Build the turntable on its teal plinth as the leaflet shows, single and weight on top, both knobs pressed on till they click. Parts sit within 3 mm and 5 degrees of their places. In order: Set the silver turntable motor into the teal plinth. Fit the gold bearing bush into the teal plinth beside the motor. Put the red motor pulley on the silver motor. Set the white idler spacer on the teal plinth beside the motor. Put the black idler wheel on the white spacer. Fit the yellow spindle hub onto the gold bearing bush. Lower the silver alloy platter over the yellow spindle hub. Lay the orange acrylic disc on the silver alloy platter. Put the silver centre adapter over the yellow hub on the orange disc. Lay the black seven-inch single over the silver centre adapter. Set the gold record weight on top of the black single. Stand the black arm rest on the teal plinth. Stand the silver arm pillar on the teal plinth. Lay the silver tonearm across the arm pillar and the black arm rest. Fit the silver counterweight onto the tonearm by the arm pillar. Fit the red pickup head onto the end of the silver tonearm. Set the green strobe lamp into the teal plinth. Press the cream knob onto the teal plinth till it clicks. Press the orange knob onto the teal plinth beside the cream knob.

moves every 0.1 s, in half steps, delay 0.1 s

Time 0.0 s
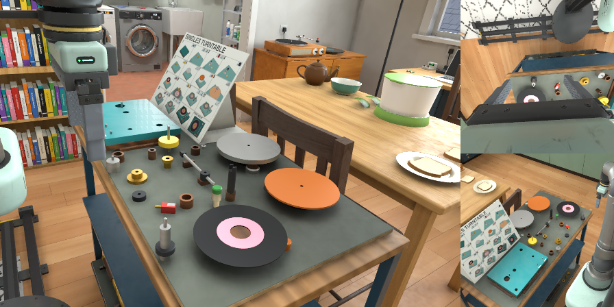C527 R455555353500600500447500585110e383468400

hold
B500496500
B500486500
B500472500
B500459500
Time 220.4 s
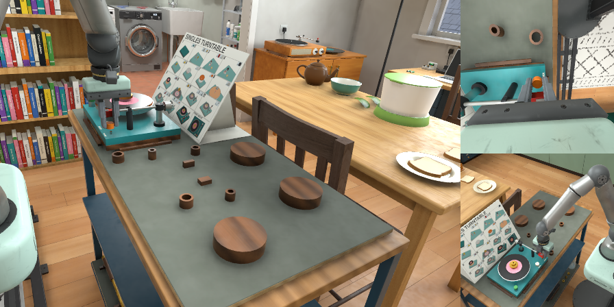C527 R425597465500600499415500447021e422477398

hold
hold
hold
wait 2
R500508500
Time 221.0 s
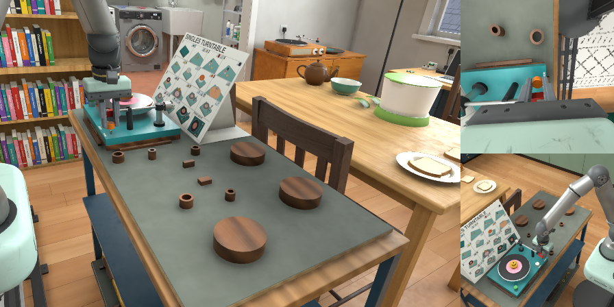C527 R426597465500600499415500447021e422477399

R500516500
R500520500
R500516500
R500510500
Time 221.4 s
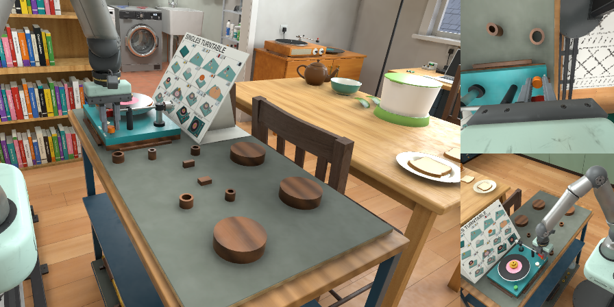C527 R426601465500600499415500447021e424479401

R500502500503500501500
hold
R500500500500500500500
hold
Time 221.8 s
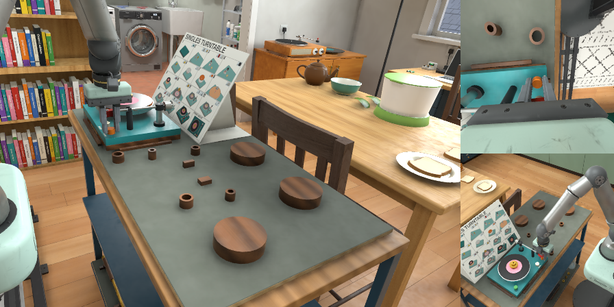C527 R426601465500600500415500447021e424479401

R500506500
R500512500
R500518500
R500524500
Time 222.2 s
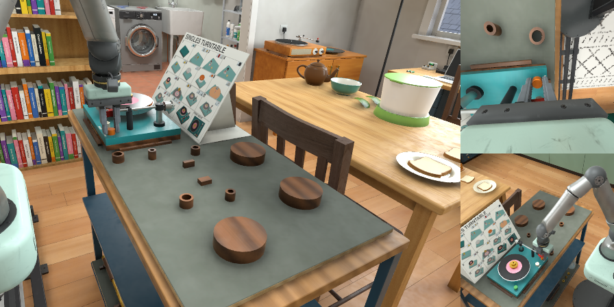C527 R426602465500600500415500447021e424479401

hold
hold
R500522500
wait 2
R500514500
R500508500
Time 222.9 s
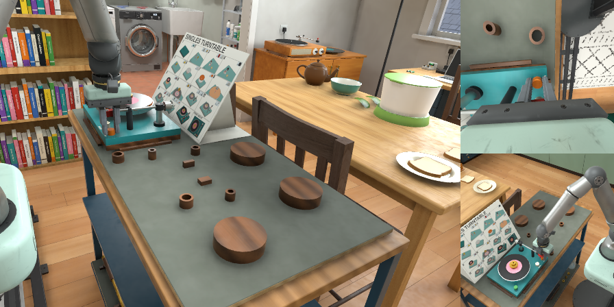C527 R426602465500600500415500447021e424479401

R500500500
R500494500
hold
hold
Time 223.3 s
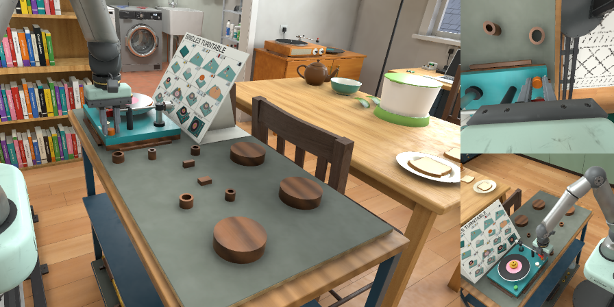C527 R426602465500600500415500447021e424479401

R500494500500500500511
hold
hold
hold
hold
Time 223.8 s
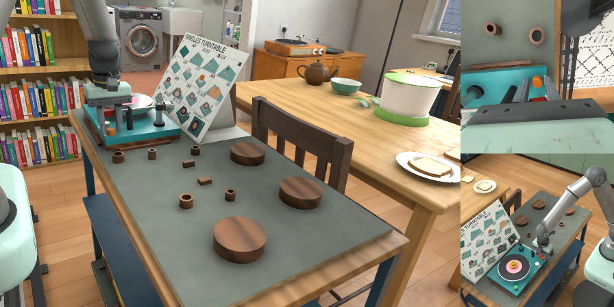C527 R426601465500600500415500447032e424479401

hold
R500482500
R500464500
R500446500
R500436500
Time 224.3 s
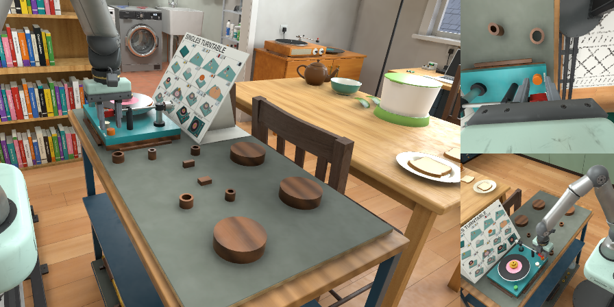C527 R426596465500600500415500447032e421476396

R503426501500502500500
R509424507500510500497
R529452522498536501500
R552482539498560501496
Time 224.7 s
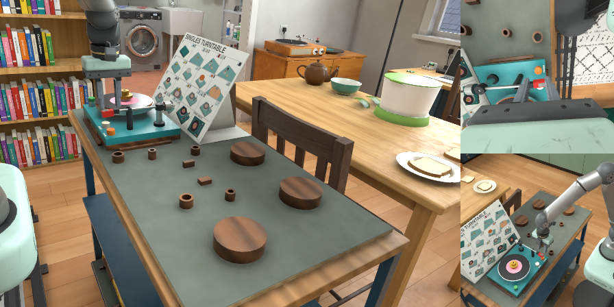C527 R427582466500600501413501450029e417473391

R563498549498572501500
R563498549500574500497e534526538
R563498549502572499500
R564498549500572500497
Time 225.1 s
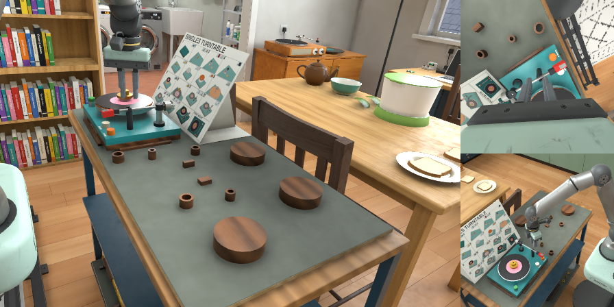C527 R441579477500600500400500506022e424479400

R562498547500574500500
R562498547502574499497
R562498547501572497500
R557500545500568500500
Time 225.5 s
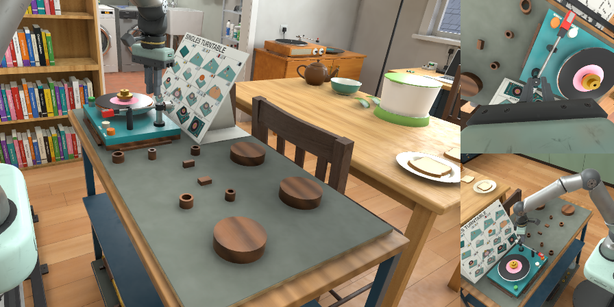C527 R455578487500600500419500558016e429486410

R546510537500554500500
R535518526502540499500
R518520516502522499500
R509518505500508500500
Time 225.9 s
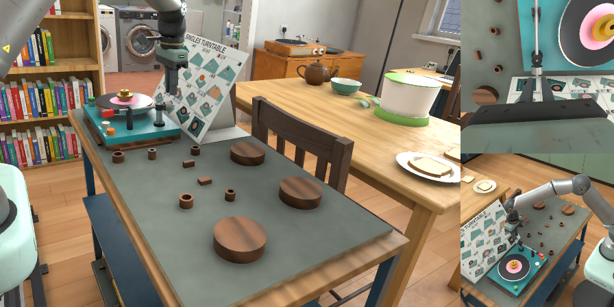C527 R464580495500600500446500584016e431492416

R502512499
hold
hold
hold
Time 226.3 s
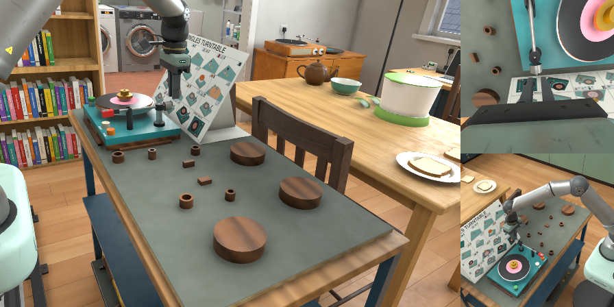C527 R464583495500600500447500585016e432492417

hold
R500514500
R500528500
R499534498
R498530496
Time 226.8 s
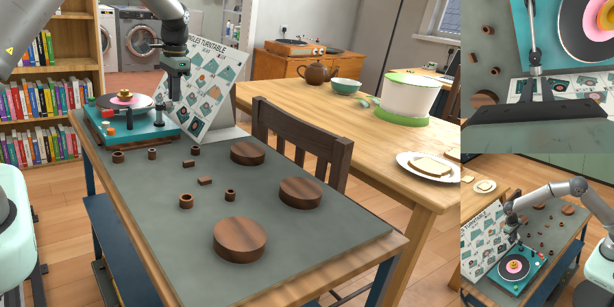C527 R464587495500600500447500585016e432494418

R498518496
R497508497
R497500497
R495500498
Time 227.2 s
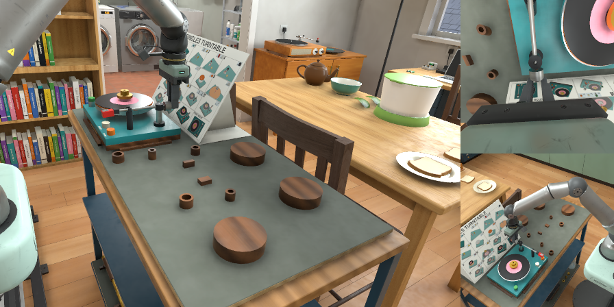C527 R464590494500600500447500585016e433494418

hold
hold
hold
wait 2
R503498503
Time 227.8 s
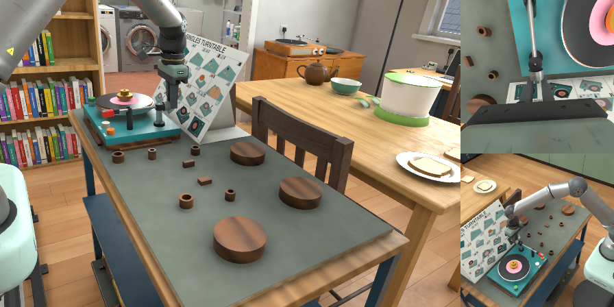C527 R463590494500600500447500585016e432493418

R506492504
R505470502
R502448495500500500517
R501430471
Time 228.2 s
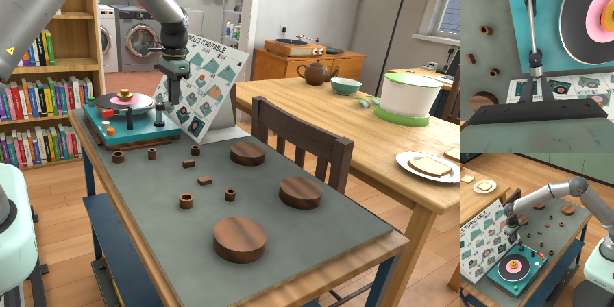C527 R464584494500600500447500585030e432492416

R503422446500500500527
R503420427
R504424418500500500518
R504432422
